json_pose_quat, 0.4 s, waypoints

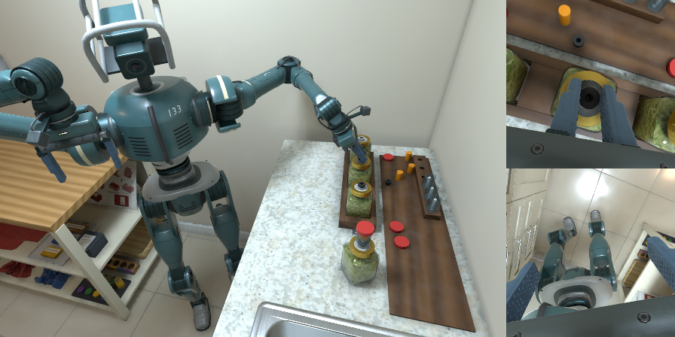R 320 -147 396, 0 0 -100, 0 -100 0, 110. L 255 613 153, 26 50 -82, 88 -47 0, 21. Base. Camera 937 92 761, -77 16 -61, 29 95 -11
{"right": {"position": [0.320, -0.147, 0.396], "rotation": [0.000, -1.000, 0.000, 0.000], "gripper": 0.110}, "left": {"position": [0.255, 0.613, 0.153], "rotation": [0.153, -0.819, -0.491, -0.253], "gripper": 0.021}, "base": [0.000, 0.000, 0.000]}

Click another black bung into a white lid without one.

{"right": {"position": [0.321, -0.147, 0.396]}, "left": {"position": [0.255, 0.613, 0.147], "rotation": [0.092, -0.910, -0.294, -0.276], "gripper": 0.010}}
